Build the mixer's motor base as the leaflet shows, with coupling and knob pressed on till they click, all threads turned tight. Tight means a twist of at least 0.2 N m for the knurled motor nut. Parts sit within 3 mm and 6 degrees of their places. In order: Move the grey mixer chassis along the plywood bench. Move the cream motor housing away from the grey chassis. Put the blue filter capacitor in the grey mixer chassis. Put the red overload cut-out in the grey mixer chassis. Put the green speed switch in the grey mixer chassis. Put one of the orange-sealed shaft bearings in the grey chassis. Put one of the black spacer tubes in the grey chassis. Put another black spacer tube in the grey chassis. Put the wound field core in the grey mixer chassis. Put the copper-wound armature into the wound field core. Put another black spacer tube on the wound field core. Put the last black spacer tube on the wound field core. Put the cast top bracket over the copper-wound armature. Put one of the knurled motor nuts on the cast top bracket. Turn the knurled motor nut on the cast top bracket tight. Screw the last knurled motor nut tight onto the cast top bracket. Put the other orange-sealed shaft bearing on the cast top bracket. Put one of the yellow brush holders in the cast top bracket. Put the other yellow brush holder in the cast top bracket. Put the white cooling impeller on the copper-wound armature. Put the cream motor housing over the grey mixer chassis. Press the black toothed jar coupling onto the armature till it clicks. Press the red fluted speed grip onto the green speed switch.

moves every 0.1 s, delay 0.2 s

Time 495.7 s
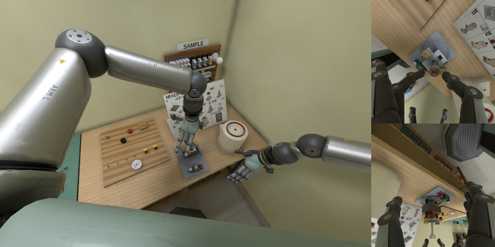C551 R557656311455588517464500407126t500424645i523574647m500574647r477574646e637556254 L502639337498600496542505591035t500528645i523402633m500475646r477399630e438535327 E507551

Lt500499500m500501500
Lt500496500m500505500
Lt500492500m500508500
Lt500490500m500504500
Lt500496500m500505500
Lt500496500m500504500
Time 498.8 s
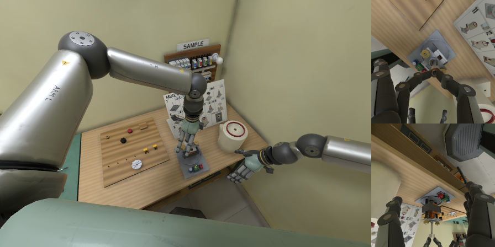C551 R557657312455588517464500407126t500424645i523574647m500574647r477574646e637557255 L503640337498600496542505591008t500515644i523406636m500489645r477404634e438536327 E507551

L498510499m500513495r500505504
L498512499t500491497i500498498m500514495r500504503
L497514499t500490496m500515494r500503502
L497515499t500489496i500497498m500517493
L497515499m500518492r500502501
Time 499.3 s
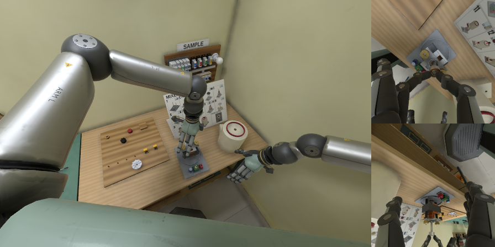C551 R557657312455588517464500407126t500424645i523574647m500574647r477574646e637557255 L503643338498600496542504591008t500514644i523409639m500489645r477410639e439538328 E507551

L497515498t500488495i500497498m500519491r500502501
L497516498t500488495i500499499m500521491r500503501
L497517499t500487495i500501500m500522490r500503502
L498517499t500486494m500523489
L498516499i500504502m500524488r500502501
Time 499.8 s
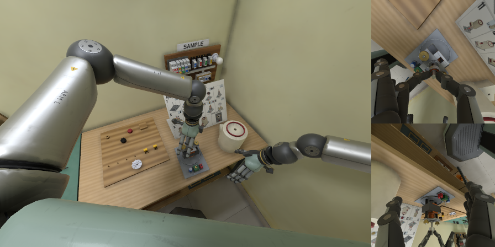C551 R557657312455588517464500407126t500424645i523574647m500574647r477574646e637557255 L503647338498600496542505591008t500514643i523407638m500488645r477414641e439541329 E507551

L497516498t500485493i500506504m500526487
Lt500484493i500507504m500527486r500502501
Li500506503m500528485r500502501
Lt500483492i500504502m500529484r500502501
Lt500482492i500505502m500530484r500503501
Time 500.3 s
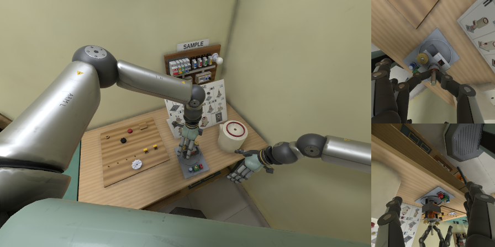C551 R557657312455588517464500407126t500424645i523574647m500574647r477574646e637557255 L503651337498600496542505591008t500513643i523414641m500488645r477417643e440544329 E507551

Lt500481491i500504502m500530483
hold
Li500502501r500501501
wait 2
L498509499
L498511499
L498513498
L498513498
